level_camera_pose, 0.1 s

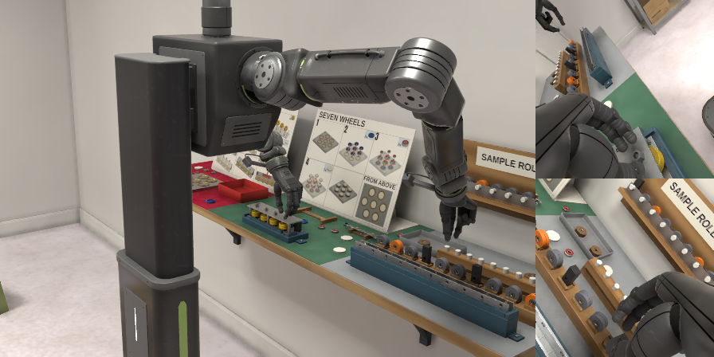R 397 489 1331, 0 100 0, 60 0 80, 16, tips 12 25 104, 20 54 105, 5 54 106, -8 33 55, -18 33 50. L 50 563 1710, -2 100 1, -64 -2 77, 18, tips 13 -24 104, 20 -55 105, 6 -54 106, -9 -34 55, -18 -33 50. Base. Camera 640, 0 27 96, 100 -1 0
R599622583500600500560500580016t500500500i500500500m500500500r500500500l500500500 L513641677498600501436498577018t500500500i500500500m500500500r500500500l500500500 B500500500

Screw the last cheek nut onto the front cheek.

L513641677499600500405499532019i500499500r500500499l501500500
